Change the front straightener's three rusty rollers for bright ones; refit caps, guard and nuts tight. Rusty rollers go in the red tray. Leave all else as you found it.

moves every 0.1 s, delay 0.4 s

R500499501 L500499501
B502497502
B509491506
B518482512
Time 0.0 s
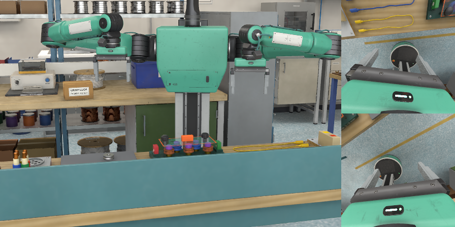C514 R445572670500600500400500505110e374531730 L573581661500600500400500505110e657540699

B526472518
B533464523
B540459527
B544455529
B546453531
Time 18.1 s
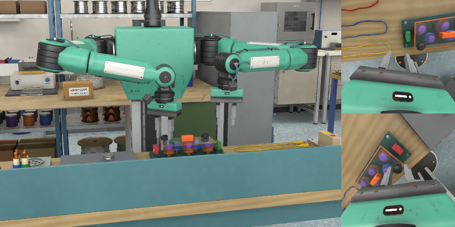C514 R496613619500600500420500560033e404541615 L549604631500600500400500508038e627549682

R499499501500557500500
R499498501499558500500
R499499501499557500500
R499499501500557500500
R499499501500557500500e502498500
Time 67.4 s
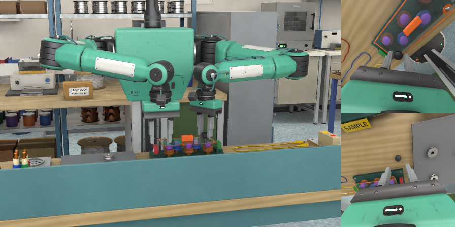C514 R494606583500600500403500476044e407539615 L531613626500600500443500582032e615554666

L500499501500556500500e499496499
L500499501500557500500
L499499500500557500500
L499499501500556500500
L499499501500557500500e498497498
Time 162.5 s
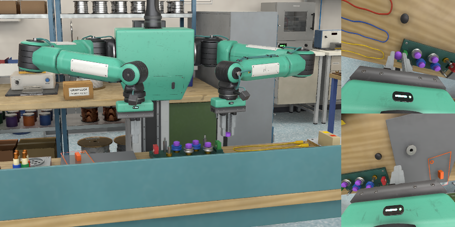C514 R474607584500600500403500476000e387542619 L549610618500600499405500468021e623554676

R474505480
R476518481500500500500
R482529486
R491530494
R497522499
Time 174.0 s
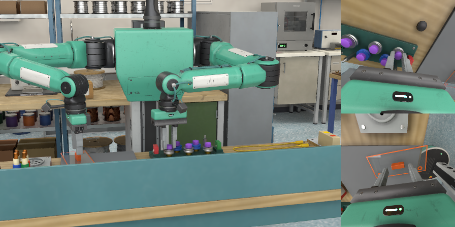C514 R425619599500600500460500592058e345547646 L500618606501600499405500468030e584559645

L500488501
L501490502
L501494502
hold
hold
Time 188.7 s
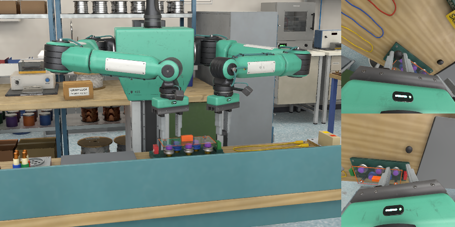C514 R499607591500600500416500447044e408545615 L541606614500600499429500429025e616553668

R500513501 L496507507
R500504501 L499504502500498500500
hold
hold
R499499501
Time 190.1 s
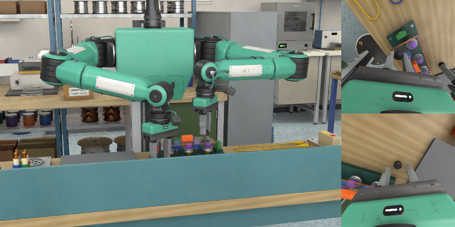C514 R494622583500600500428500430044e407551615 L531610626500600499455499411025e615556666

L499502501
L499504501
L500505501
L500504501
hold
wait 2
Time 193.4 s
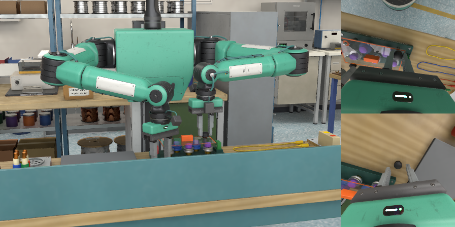C514 R494622583500600500428500430044e407552614 L531612626500600499600500507025e614550666

L500502501500534499500
hold
L500502501500503500500
hold
hold
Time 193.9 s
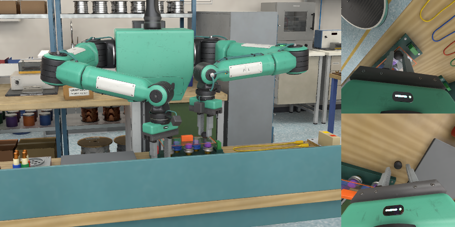C514 R494622583500600500428500430044e407552614 L531612626500600499564499423025e614550666

L500502501500500499510
L500502501500500500508
hold
hold
L499498502499496499500
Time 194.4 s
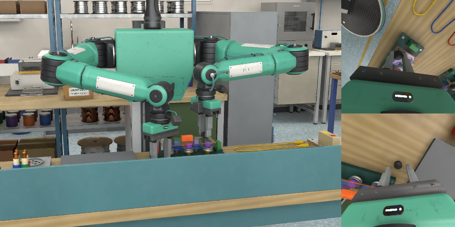C514 R494622583500600500428500430044e407552614 L531612626500600499560499420025e614550666

L499498502500477499500
L499499501500456500500
L500500500500445501500e500501500
L500499501499443500500
L500498501500443500500
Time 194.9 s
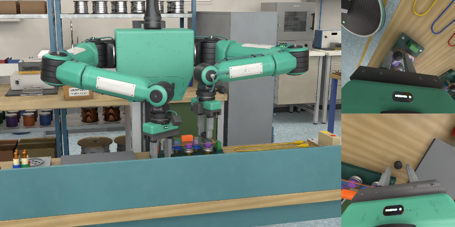C514 R494622583500600500428500430044e407552614 L531613626501600499564499423033e614550666

L499499501500443500500
L499499501500443500500
L499499501499443500500e499501499
L499500501500443500500
L500499501500442500500
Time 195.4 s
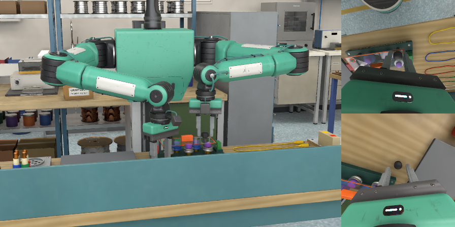C514 R494622583500600500428500430044e407552615 L531613626500600499599500510033e615551666

L499500501500443500500
L499499501499442500500e499502499
L499499501499443500500
L500498501500443500500
L500499501500443501500e499504500
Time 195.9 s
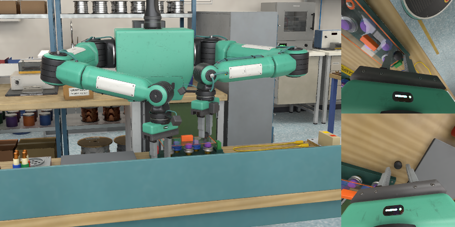C514 R494622583500600500428500430044e407552614 L531613626500600499543500590033e614553666

L500500501500442501500
L499499501500442500500
L499499501500443500500e499503499
L499499501500443500500
L500499501500443500500
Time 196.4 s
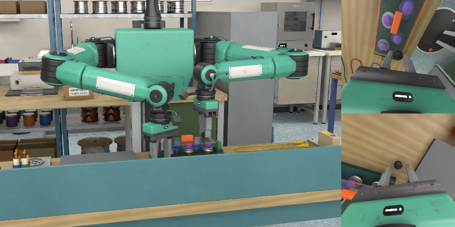C514 R494622583500600500428500430044e407551615 L531613626500600499445501583033e615554666

L499499501500443500500e499503499
L499499501499442500500
L499499501499443500500
L500499501500443501500e499502500
L500499501500443501500
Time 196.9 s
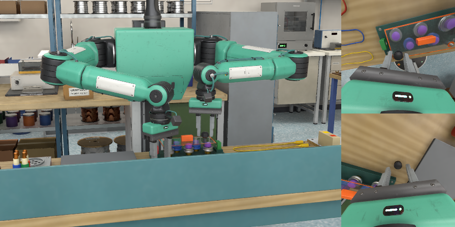C514 R494622583500600500428500430044e407551615 L531613626500600500400500496033e614556666

L500499501500443500500
L499499501500442500500
L499499501499446500500
L499499501499465500500e499500499
hold
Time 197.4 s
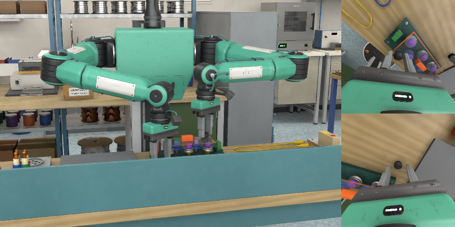C514 R494622583500600500428500430044e407551615 L531613626500600499452500412033e615557667

L499499501500498500500
hold
L500499501500500500467
hold
hold
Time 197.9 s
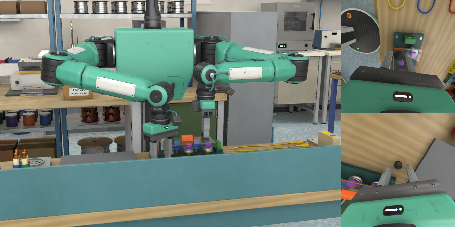C514 R494622583500600500428500430044e407552614 L531613626500600499512499401033e614558666

hold
L499499501500504500500
L499499501500523500500
L499499501500544500500
L499499501500555500500
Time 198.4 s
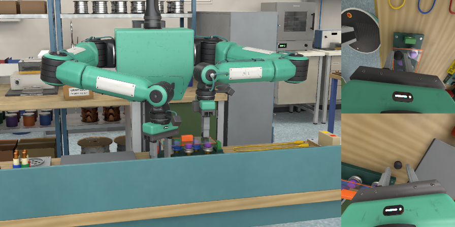C514 R494622583500600500428500430044e407552614 L531613626500600499512499401024e615558667

L499499501500557499500e500496499
L499499501500557499500
L499499501500558499500
L500499501500557500500e499495499
L500499501500557499500
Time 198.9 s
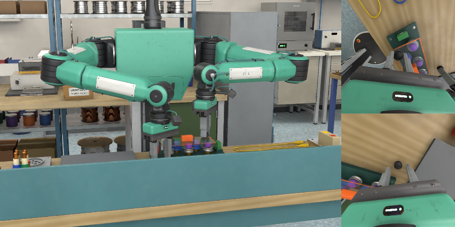C514 R494622583500600500428500430044e407551614 L531613626500600499444499417024e615557666

L500499502500558499500
L500499502500558499500
L500499502500557499500e498495498
L500499501500557499500
L500499501500557499500
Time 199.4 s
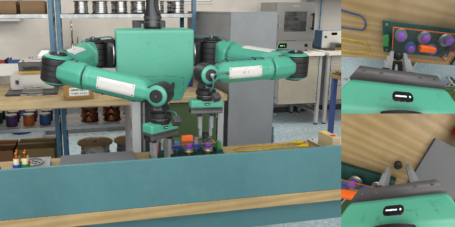C514 R494622583500600500428500430044e407552615 L531613626500600499400500506024e615555667

L500499501500558499500
L500499501500558499500e498498498
L500499501499557499500
L500499501499557499500
L500499501499557499500e498495498
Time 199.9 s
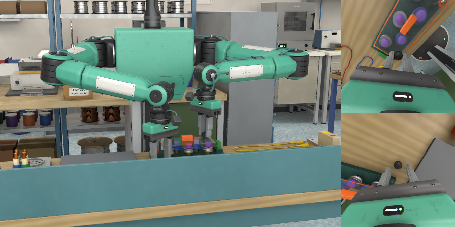C514 R494622583500600500428500430044e407551615 L531613626499600500454500589024e615554666

L500499501499558499500
L500499501500558499500
L500499501500557500500
L500499501500557500500e499496499
L500499501500557499500
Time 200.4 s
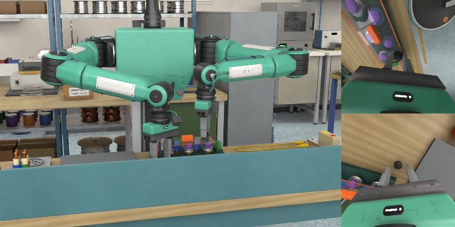C514 R494622583500600500428500430044e407551615 L531613626500600499552500585024e614552666

L500499501500558500500
L500499501500558500500
L500499501500557499500e500496499
L500499501500557499500
L500499501500554499500
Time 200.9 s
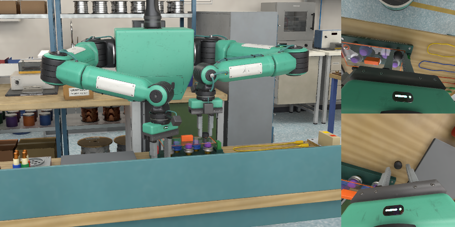C514 R494622583500600500428500430044e407551615 L531613626500600499599500510024e614551666

L500499501500535500500
L500499501500514500500
hold
hold
L499499501499500500510
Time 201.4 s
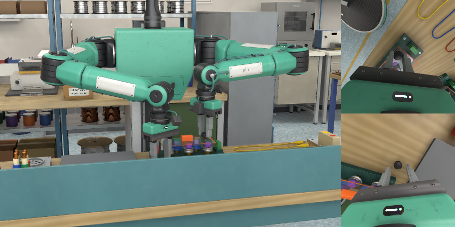C514 R494622583500600500428500430044e407551615 L531613626500600500561500421024e615550666

L499499501499500499508
L500499501500496500500
L500499501500477500500
L500499501500456500500e499500499
L499499501500445500500
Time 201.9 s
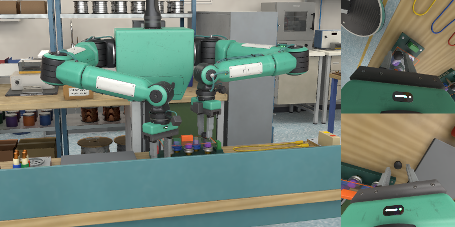C514 R494622583500600500428500430044e407551615 L531613626500600499559499420032e614550666

L499499501500443500500
L499500501500442500500e499504499
L499500501500443500500
L499499501499443500500
L499499501499443500500e499502499
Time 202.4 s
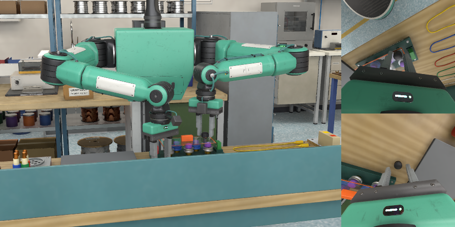C514 R494622583500600500428500430044e407551615 L531613626500600499598499479032e614551666

L500499501500443500500
L500499501500442501500
L499499501500443500500e501501500
L499499501500443500500
L499499501500443500500
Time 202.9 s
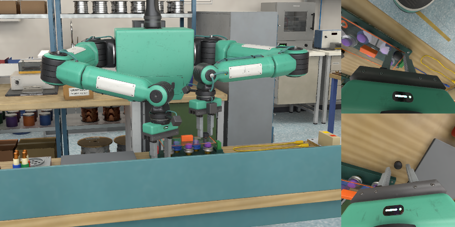C514 R494622583500600500428500430044e407552615 L531613626501600499568500573032e614552666

L500500501500443500500
L500499501500443500500e500502500
L499499501500442500500
L499499501499442500500
L499500501500443500500
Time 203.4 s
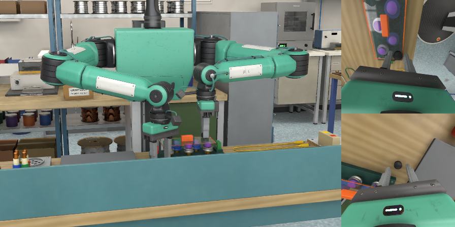C514 R494622583500600500428500430044e407552614 L531613626500600499473501596032e615554666

L499499501500443500500e499503499
L499499501500443500500
L499499501499443500500
L500499501499443501500e499502500
L500499501500443501500
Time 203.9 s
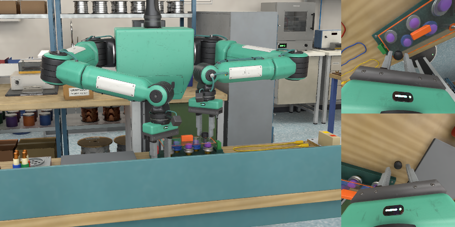C514 R494622583500600500428500430044e407551615 L531613626500600499403501526032e614555666

L500499501500443500500
L499500501500442500500
L499499501500442500500e500504500
L499499501500442500500
L500499501499447500500
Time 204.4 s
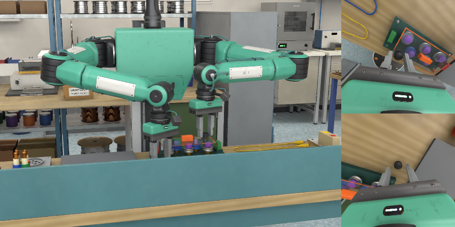C514 R494622583500600500428500430044e407551615 L531613626500600499427500431032e615557666

L499500501499466500500
L500499501500486500500
hold
hold
L499499501499501500467
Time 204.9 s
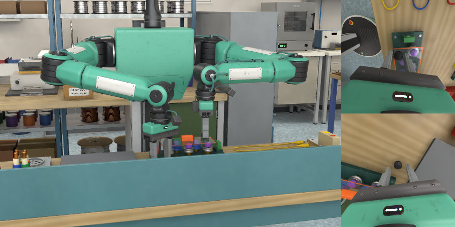C514 R494622583500600500428500430044e407551615 L531613626501600499510499400032e614559667

hold
L499499501500500500500
hold
L499499501500504500500e500497499
L499499501500523500500e500495499
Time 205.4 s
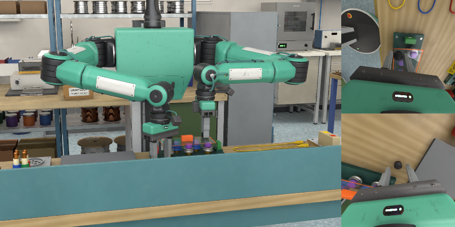C514 R494622583500600500428500430044e407551615 L531613626500600499511499401024e614559667

L499499501500544500500
L499499501500554500500
L500499501500557500500
L500499501500558499500e500495499
L500499501500557499500
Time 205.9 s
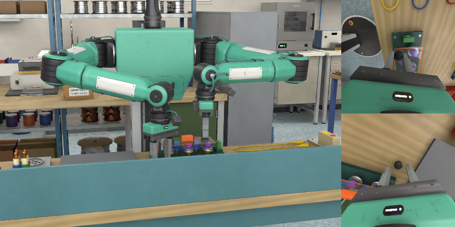C514 R494622583500600500428500430044e407551615 L531613626500600499480499402024e615558667

L500499501500557499500
L500499501500557499500
L500499501500557499500e498496498
L500499501500557499500
L500499501500557499500
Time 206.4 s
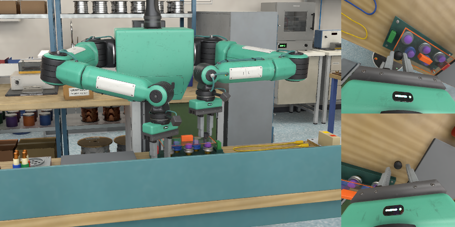C514 R494622583500600500428500430044e407551615 L531613626500600499406499466024e615556667

L500499501500558499500e499494498
L500499501499558499500
L500499501499557499500
L500499501499557499500
L500499501499558499500
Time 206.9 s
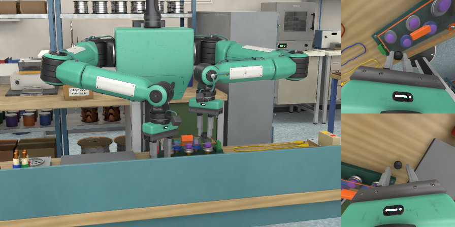C514 R494622583500600500428500430044e407551615 L531613626499600500422500563024e615554666

L500499501499558499500e498495498
L500499501499557499500
L500499501499557499500
L500499501500557500500
L500499501500557500500e499496499
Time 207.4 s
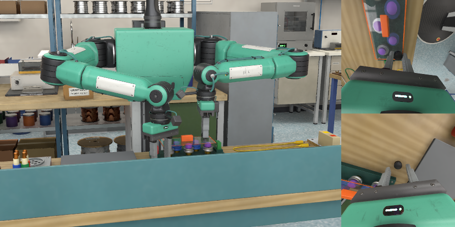C514 R494622583500600500428500430044e407551615 L531613626500600500514500599024e615553666

L500499501500557500500
L500499501500558500500
L500499501500558500500
L500499501500557500500e499496499
L500499501500557500500
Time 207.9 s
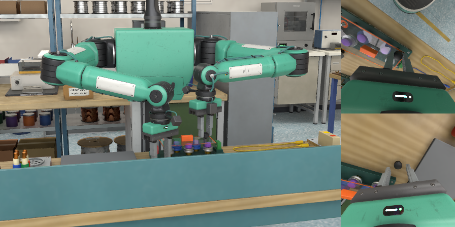C514 R494622583500600500428500430044e407552615 L531613626500600499592500540024e614551666

L500499501500557500500
L500499501500553500500
L500499501500534500500
L500499501500514500500
hold
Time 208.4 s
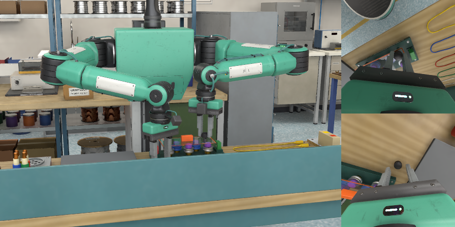C514 R494622583500600500428500430044e407551615 L531613626500600499581500442024e614550666

hold
L500499501499500499510
L500499501499500499509
L499499501500500500500
hold
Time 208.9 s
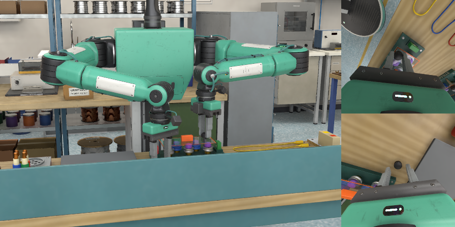C514 R494622583500600500428500430044e407551615 L531613626500600500560500420024e615551666

L499499501500496500500
L499499501500477500500e500497499
L499499501500456500500
L499499501500445500500
L500499501500443500500
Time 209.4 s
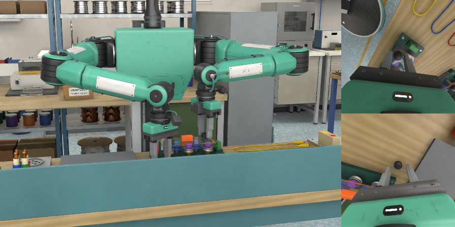C514 R494622583500600500428500430044e407551615 L531613626500600499561499421033e614551666

L500499501499443500500
L500499501499443500500e500501500
L499500501500443500500
L499500501500443500500
L499500501500443500500e499504499
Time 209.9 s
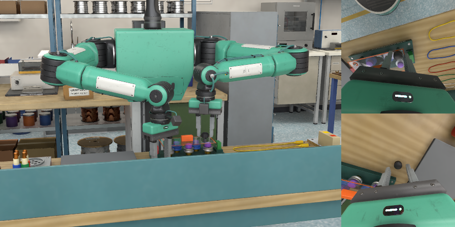C514 R494622583500600500428500430044e407552615 L531613626500600499600500500033e615551666

L499499501500443500500
L499498501500442500500
L499499501499442500500e499502499
L500499501499443500500
L500499501500443500500
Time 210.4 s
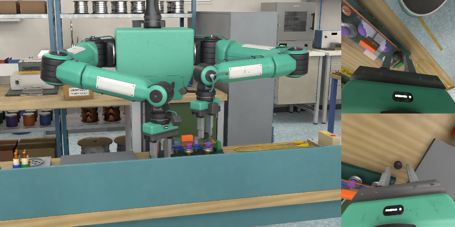C514 R494622583500600500428500430044e407551615 L531613626500600500552500585033e614552666

L500499501500443501500e501503501
L499500501500442501500
L499499501500442500500
L499499501500443500500
L499499501500443500500e499502499
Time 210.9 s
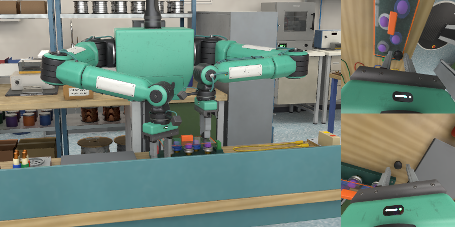C514 R494622583500600500428500430044e407551615 L531613626500600499454501589033e615554666

L499499501500443500500
L499499501500443500500
L500499501499442500500e500502500
L500500501500442500500
L500499501500443501500
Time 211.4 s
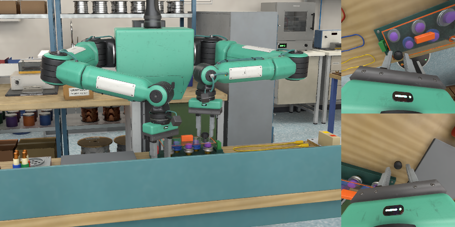C514 R494622583500600500428500430044e407551615 L531613626500600499400501506033e614555666

L499499501500443501500
L499499501499443500500e500504500
L499499501499443500500
L499499501500447500500
L500499501500465500500
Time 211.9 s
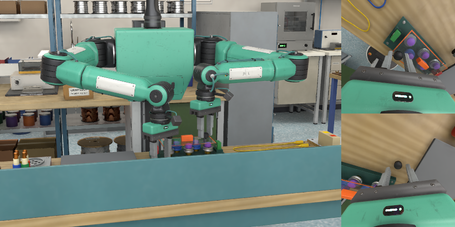C514 R494622583500600500428500430044e407551615 L531613626500600500435500424033e614557666

hold
hold
L499499501
L499499501500500500467
hold
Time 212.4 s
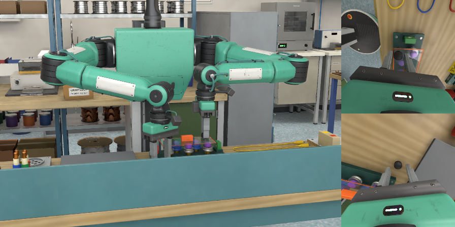C514 R494622583500600500428500430044e407551615 L531613626500600499512499401033e614559667

hold
hold
L499499501500504500500
L499499501500523500500e498496498
L499499501500544500500
L499499501500555500500
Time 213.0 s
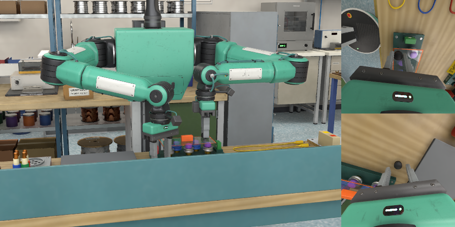C514 R494622583500600500428500430044e407551615 L531613626500600499512499401024e614559667

L499499501500557500500e499497499
L499499501500557500500
L499499501500557499500
L499499501500557499500e499494498
L499499501500558499500
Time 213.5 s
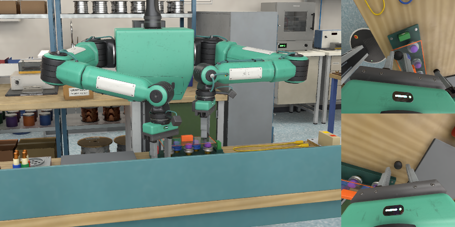C514 R494622583500600500428500430044e407551615 L531613626500600499452499412024e615557667

L500499501500557499500
L500499501500558499500
L500499501500558499500e498495498
L500499501500557499500
L500499501500557499500
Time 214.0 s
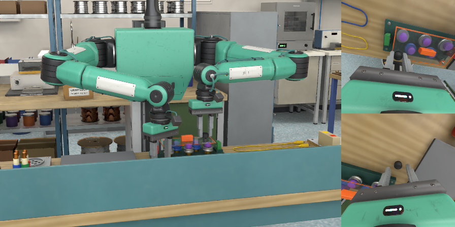C514 R494622583500600500428500430044e407552615 L531613626500600499400500496024e615555666

L500499501500557499500
L500499501500558499500e498498498
L500499501500557499500
L500499501499557499500e498494498
L500499501499557499500
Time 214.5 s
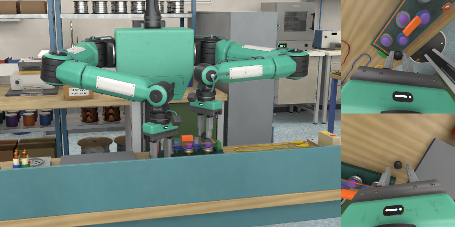C514 R494622583500600500428500430044e407551615 L531613626499600499445500583024e615554666

L500499501499558499500
L500499501499558499500
L500499501500558499500
L500499501500557500500e499496499
L500499501500557500500
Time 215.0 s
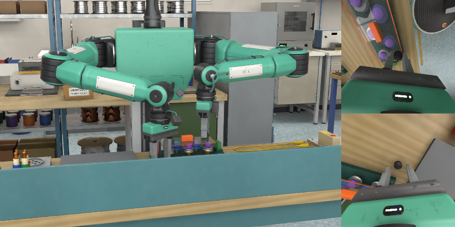C514 R494622583500600500428500430044e407551615 L531613626500600500543500590024e614552666

L500499501500557500500
L500499501500557499500
L500499501500557499500e498498498
L500499501500558499500
L500499501500554499500e498496498
